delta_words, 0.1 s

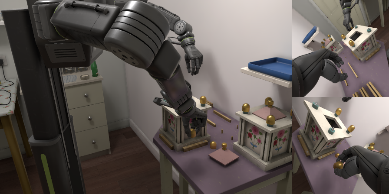R 127 438 745, 1 100 0, 68 0 74, 17, tips 12 25 104, 20 55 105, 5 55 105, -8 33 49, -18 34 45. L 184 335 1098, 0 100 0, -37 0 93, 25, tips 12 -20 104, 20 -58 105, 5 -58 105, -8 -33 55, -18 -33 50. Base. Camera 555, -2 37 93, 100 6 0

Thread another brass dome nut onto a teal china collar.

R left 13 up 57 away 35 ccw 2 tipleft 1 close 15t501513496i499494498m500494498r500500499l500500500 L right 0 open 1t501501500i500500500l500500500 B500500500
